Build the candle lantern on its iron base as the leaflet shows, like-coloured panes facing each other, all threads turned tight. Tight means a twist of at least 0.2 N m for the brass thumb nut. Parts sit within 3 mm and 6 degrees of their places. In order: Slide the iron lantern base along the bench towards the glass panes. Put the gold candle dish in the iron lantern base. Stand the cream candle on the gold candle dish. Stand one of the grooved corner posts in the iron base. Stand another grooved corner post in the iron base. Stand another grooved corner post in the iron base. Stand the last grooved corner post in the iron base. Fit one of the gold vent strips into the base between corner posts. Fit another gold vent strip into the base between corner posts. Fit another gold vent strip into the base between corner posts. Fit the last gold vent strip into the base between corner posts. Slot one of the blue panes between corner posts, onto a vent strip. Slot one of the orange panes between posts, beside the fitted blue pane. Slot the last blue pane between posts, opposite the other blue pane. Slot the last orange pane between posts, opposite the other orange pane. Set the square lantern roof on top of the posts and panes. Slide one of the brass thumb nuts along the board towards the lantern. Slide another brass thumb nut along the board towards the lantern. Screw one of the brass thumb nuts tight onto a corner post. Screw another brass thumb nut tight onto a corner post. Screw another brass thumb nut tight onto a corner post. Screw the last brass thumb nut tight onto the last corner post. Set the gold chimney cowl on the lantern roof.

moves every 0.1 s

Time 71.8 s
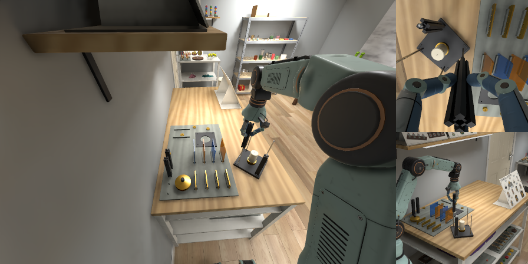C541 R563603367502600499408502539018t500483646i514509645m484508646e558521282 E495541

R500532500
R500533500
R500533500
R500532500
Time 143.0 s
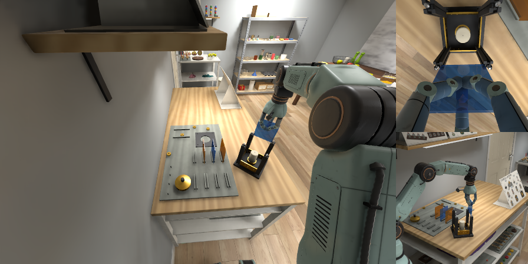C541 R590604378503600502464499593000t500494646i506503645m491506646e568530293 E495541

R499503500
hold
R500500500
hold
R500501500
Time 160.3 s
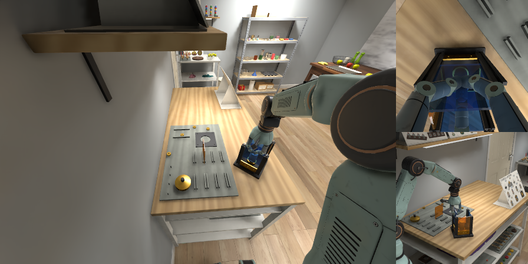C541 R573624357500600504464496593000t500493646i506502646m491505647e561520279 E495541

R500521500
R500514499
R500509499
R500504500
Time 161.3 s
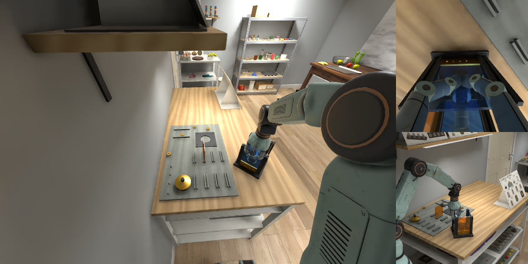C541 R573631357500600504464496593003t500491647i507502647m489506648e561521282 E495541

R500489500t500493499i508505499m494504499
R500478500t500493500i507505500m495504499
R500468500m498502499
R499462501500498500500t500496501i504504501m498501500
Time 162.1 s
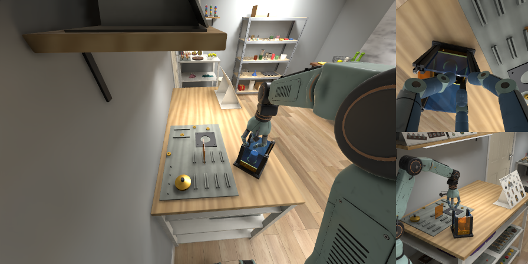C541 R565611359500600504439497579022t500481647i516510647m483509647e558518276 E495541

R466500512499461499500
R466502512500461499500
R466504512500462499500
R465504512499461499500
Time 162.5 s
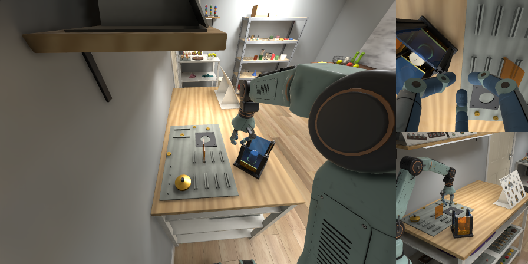C541 R550612365500600503405499532022t500481647i516510647m483509647e554521281 E495541

R466505512499461499500
R466506512499461500500
R466506511499461500500
R466507511500461500500
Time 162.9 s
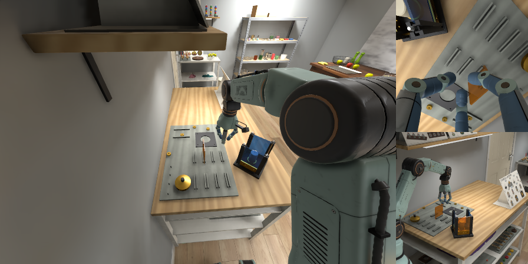C541 R535614370500600501404500474022t500481647i516510647m483509647e549525287 E495541

R465508512500461500500
R466510512500461500500
R466512512500462500500
R468514511499465500500
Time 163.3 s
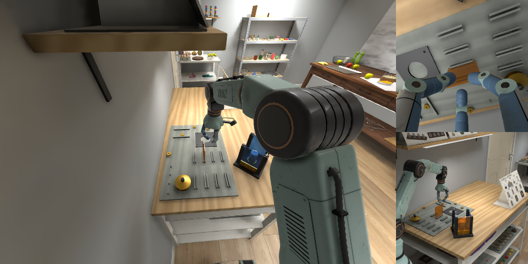C541 R521618375501600500434500425022t500481647i516510647m483509647e543531294 E495541

R478515507500475500500
R488515504500485501500
R496509501500494501500
hold
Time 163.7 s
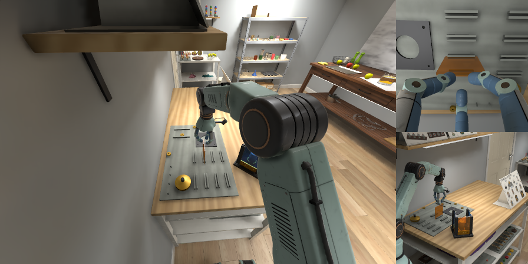C541 R514624377500600499456499410022t500481647i516510647m483509647e540536298 E495541

R500500500
hold
R500502500
R500511501
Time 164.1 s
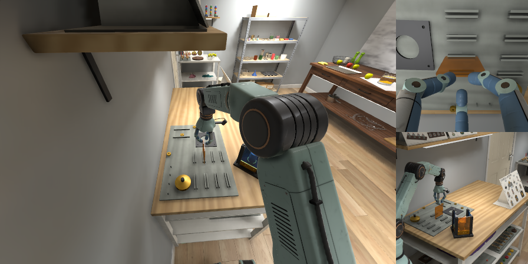C541 R514625377500600500456500410022t500481647i516510647m483509647e540535298 E495541

R501521501t500505500i495497500m505498500
R501529501
R500532500t500505500i495497500m505498500
R500529500t500505500i495497500m505497500
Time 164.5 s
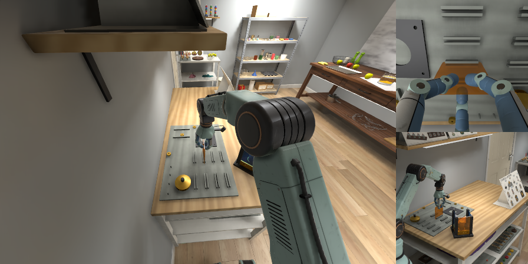C541 R514637377500600499456499410012t500486647i511507647m488507647e539539301 E495541

R500523500t500505500i495497500m505497500
R500513500t500505500i495497500m505497500
Rt500505500m501499499
Rt500506500i499500499
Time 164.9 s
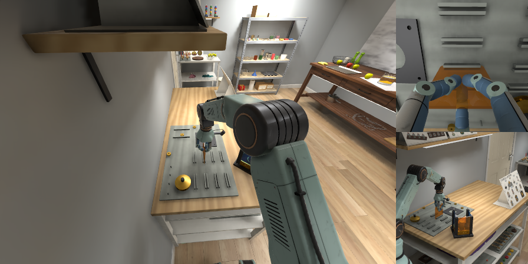C541 R514642377500600499456500410005t500490647i508504648m490506648e538541303 E495541

Rt500504498i493496496m508495496
Rt500511493i483491489m518489490
R500499500t500518487i475486481m527484481
R500490500t500520486i473485478m529484478
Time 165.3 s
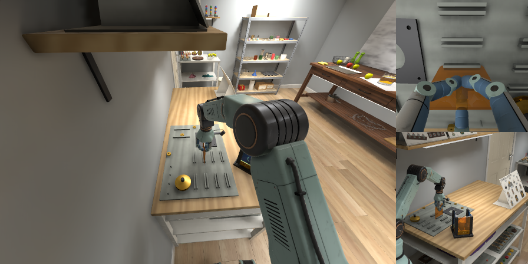C541 R514641377500600499456499410000t500493646i506502646m491505647e539541303 E495541

R502479500500501500500i474486479
R510468500500504500500
R521460500500507500500
R532458499500511500500
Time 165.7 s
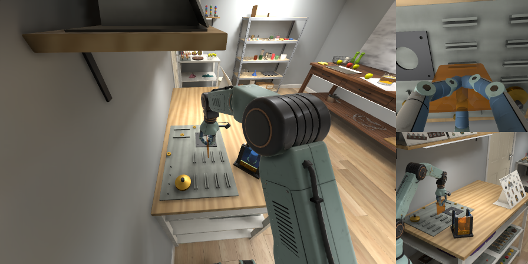C541 R520627377500600500449500414000t500493646i506502646m491505647e542536299 E495541

R539460498500514500500
R543464499500515500500
R546465499500517499500
R547467499499517499500
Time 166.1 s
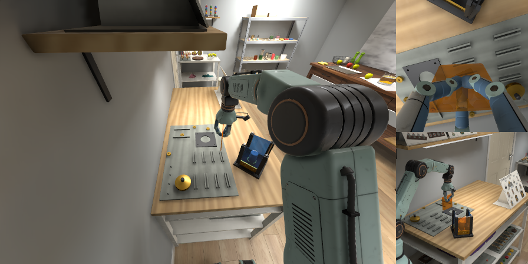C541 R539611377500600500430500429000t500493646i506502646m491505647e549529293 E495541

R548468499500517500500
R550470499500518500500
R550474499500518500500
R547480499500517499500
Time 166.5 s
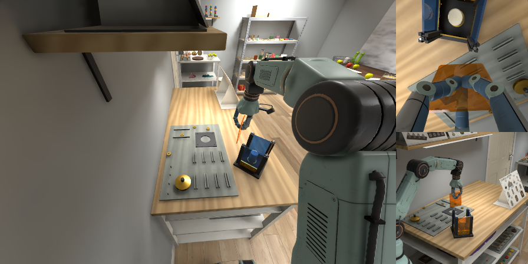C541 R561599376499600501414500450000t500493646i506502646m491505647e557526290 E495541

R542487499500516499500
R528498500500511500500
R515507500500505500500
R506507500500502499500
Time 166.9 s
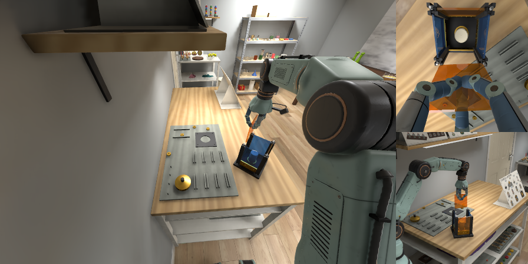C541 R571599376499600501407500462000t500493646i506502646m491505647e561526290 E495541

hold
hold
hold
R500503500500501501500
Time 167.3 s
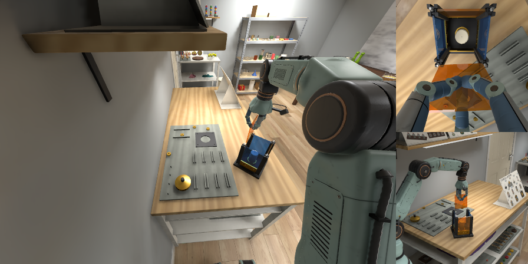C541 R572599376500600501407500463000t500493646i506502646m491505647e561526290 E495541

R501506501500502503500
R501507501500503504500
R501506501500503503500
R500506500
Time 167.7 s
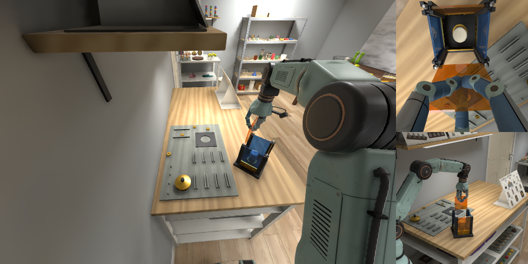C541 R572602376495600501406496466000t500493646i506502646m491505647e562527290 E495541

R500506500
R500506500
R500506500
hold
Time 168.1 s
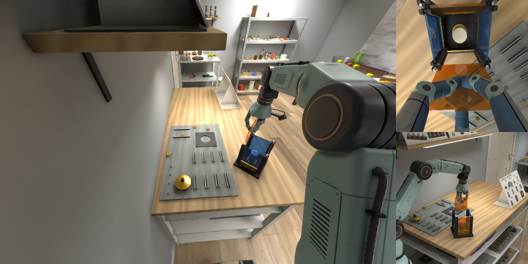C541 R572605376495600501406496466000t500493646i506502646m491505647e563527291 E495541

hold
hold
R500511499
R500524500
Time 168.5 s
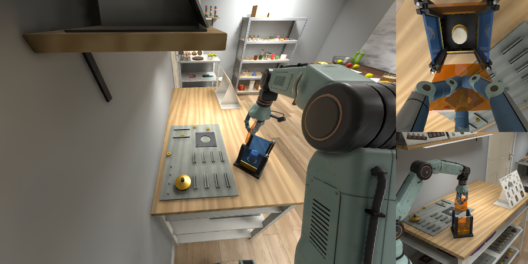C541 R572608376496600501406496466000t500493646i506502646m491505647e563528291 E495541

R500531500
R500533500
R500535500
R500534500500499501500
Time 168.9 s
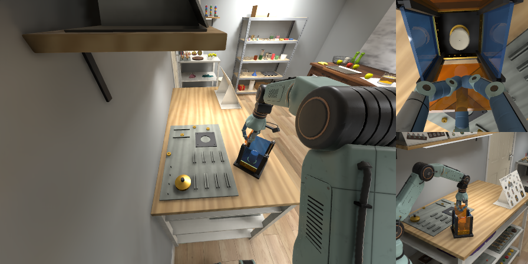C541 R572623376495600500406496466000t500493646i506502646m491505647e563530294 E495541

R500527500
R500521500
R500513500m527484479
R499509499
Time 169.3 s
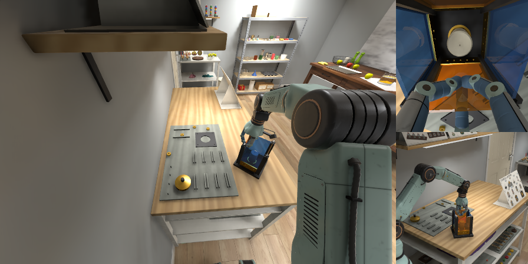C541 R572631376495600500406495466000t500493646i506502646m491505647e564533297 E495541

R500505500
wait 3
R500501500t500515491i480489485m522487485
R500500500t500505497i493496496m508495496
Rt500499500i501500500m499500500
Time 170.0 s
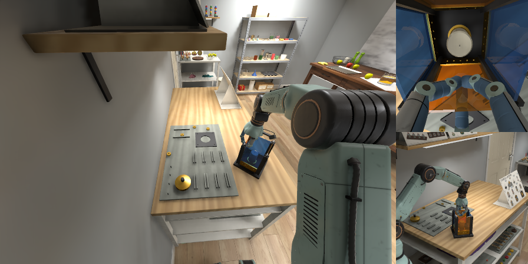C541 R572632376495600501406495466000t500492646i506502646m491505647e564533297 E495541

R500499500t500497500i503502500m497502500
R500493500t500496500i504503500m496503500
R500484500t500492500i507505500m495504499
R500476500t500492500i506505500m496502499
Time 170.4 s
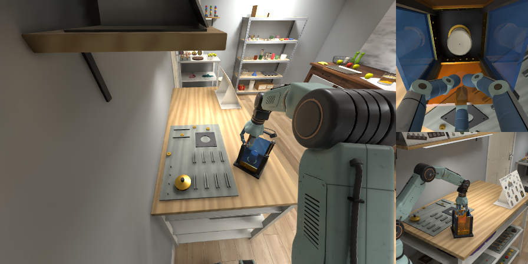C541 R572628376495600500406495466010t500487646i510504646m487508647e563532296 E495541

R500472500t500495500m498501499
R500476500t500499500
R500483500m501500500
R500491500
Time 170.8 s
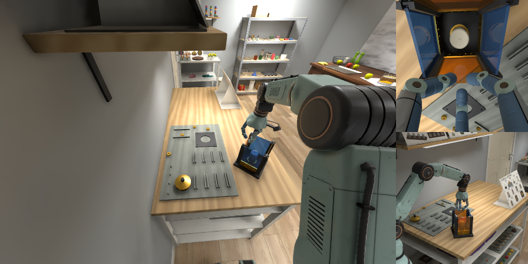C541 R572618376495600501406495466018t500483646i515508646m485509646e563530294 E495541

hold
hold
R500500501
R500494501e500494500
R500484501501500500500e500483500
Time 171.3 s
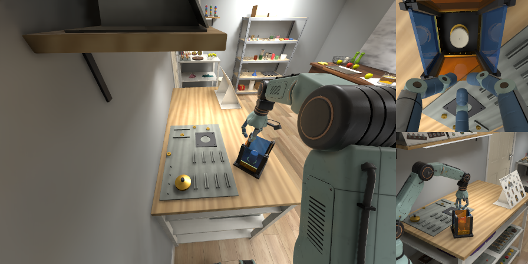C541 R572617376495600500406495466018t500483646i515508646m485509646e563529294 E495541

R500476502e500474500
R500475503e500472501
R500478501e500472503
R500485499e500473504
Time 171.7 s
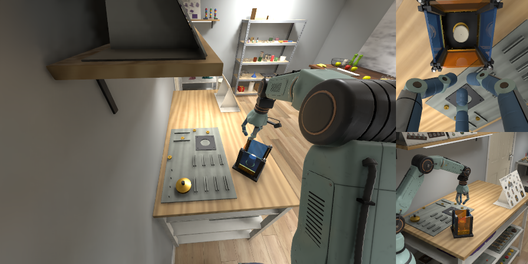C541 R572616378495600502406495466018t500483646i515508646m485509646e563527294 E495541

R500496498e500483503
R500502498499500500500
hold
hold
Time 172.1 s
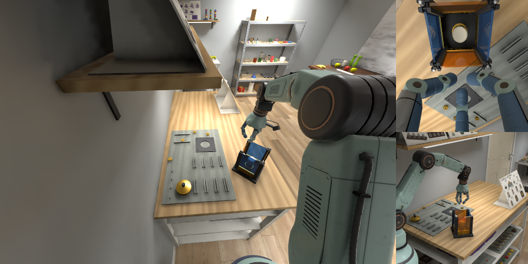C541 R572619377495600500406495466018t500483646i515508646m485509646e563527295 E495541

hold
R493506506500500499500t500497500i503502500m497501500
R485514512t500485500i513508500m487507500
R475520517499501499500t500476500i521513500m479512500
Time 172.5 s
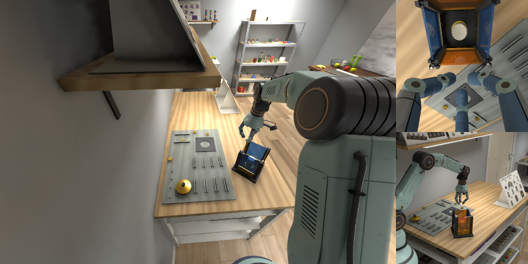C541 R569622379495600500406496466025t500479646i518510646m482510646e562528298 E495541

R468523522500501498500
R464527525500501498500t500488500i512507500m488507500
R462529527500502498500
R461530527
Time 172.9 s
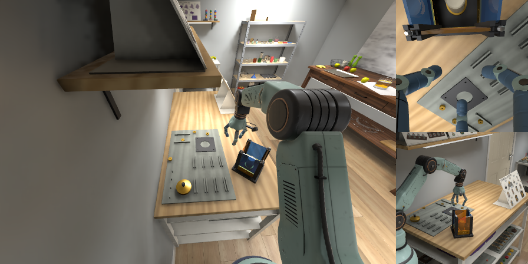C541 R554633390499600499405498468066t500458646i536521646m465520647e556538309 E495541

R461531527500501499500
R462531527500501498500
R462533527500501498500
R466532523500501499500
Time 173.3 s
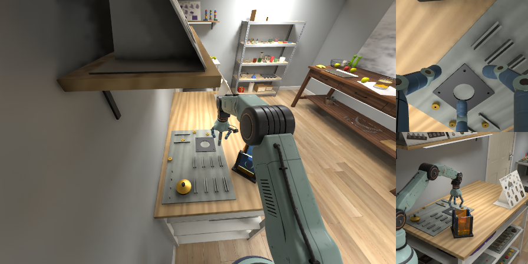C541 R537647401501600498405501469068t500458646i536521646m464521646e547556321 E495541

R473529519500501499500
R483524512
R492519506
R497510502
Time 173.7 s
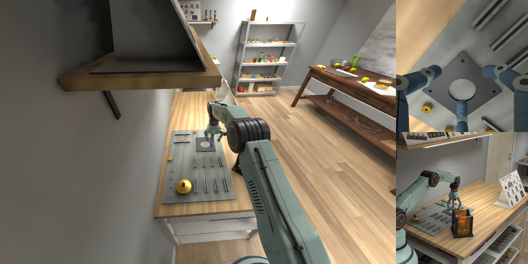C541 R529658407503600497405502470068t500458646i536521646m464521646e542569327 E496541

R499503501
hold
hold
R501508499501501501500i499499500m501500500
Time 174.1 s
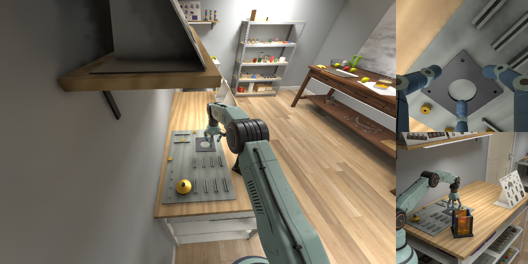C541 R528659407502600498405501470068t500458646i536521646m464521646e542569327 E495541

R501517499502501501500t500507499i492495498m508495498
R501522499502500501500t500501500i499499500m501499500
R500523499501500501500t500510498i488493497m512493497
R500520499t500498501i503502501m497502501
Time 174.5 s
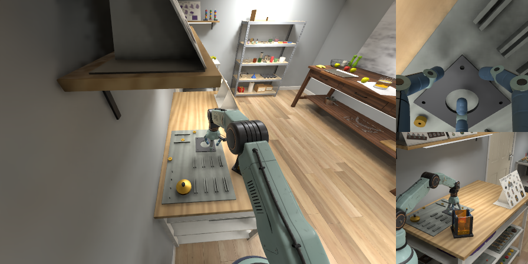C541 R529668407501600500404501471053t500464645i529517645m471517645e542571328 E495541

R500516500i503502501m497502501
R500509500t500495501
R500503500
hold
R500500500t500505500i496498500m504498500
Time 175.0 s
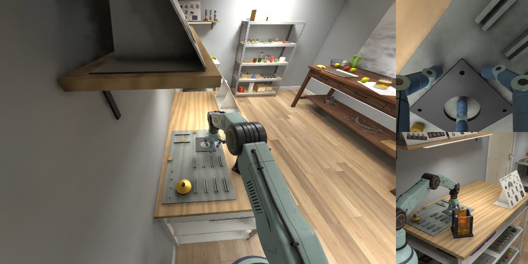C541 R529671407501600500404501471063t500460647i534520647m466520647e542573328 E495541

hold
Rt500505500
Rt500503499i496497499m505497499
Rt500512497i485491495m515491495
